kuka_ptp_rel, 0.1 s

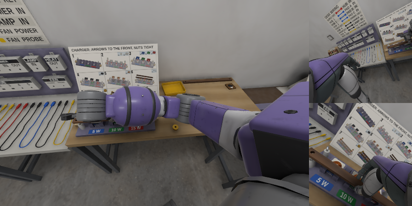R joints 73 19 -64 111 15 -113 87, 488 -41 85, 0 0 -100, 90 -44 0, 16, tips 15 31 124, 24 63 125, 6 63 125, -10 43 56. L joints 125 116 -46 138 112 -95 27, 240 360 378, 0 0 -100, -100 0 0, 96, tips 15 12 123, 21 -106 124, 4 -106 125, -13 -107 122. Torso joints 441. Base. Head -32 49. Camera 149 -41 502, 56 -35 -75, -53 -85 0

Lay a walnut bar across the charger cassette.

R: PTP_REL {A1 -0.21, A2 0.02, A3 -0.14, A4 -0.17, A5 -0.21, A6 0.30, A7 0.07}
R: GRIP(1.7)
